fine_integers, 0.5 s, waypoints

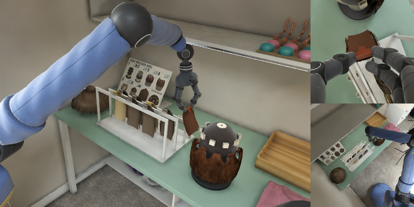R 575 -855 287, -7 -15 -99, -48 87 -10, 20, tips 0 -22 176, 15 24 178, -15 17 176. Base. Camera -482 -799 850, 88 9 -47, 12 -99 5
57505,-85462,28710,7434,-29429,1963,1963,0,-2157,17595,1517,2431,17825,-1517,1681,17624,0,0,0

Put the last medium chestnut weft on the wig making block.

51643,-87472,23745,9407,-27719,1392,470,0,-1630,17385,1517,1543,17589,-1517,1691,17613,2,-3,-3
